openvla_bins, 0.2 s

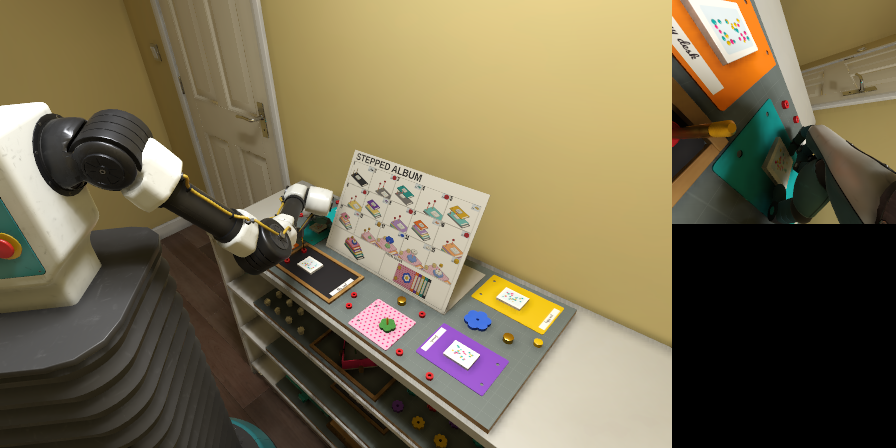R -37 4 1335, 45 47 76, -69 -35 63, 27, tips 15 17 107, 16 76 107, 7 44 71, -10 40 63, -21 40 56. Base. Camera 1558, -8 -83 -56

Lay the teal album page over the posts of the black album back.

128 124 125 128 128 128 31 128 128 128 128 127 127 128 128 127 128 128 127 128 128 127 128 128 128
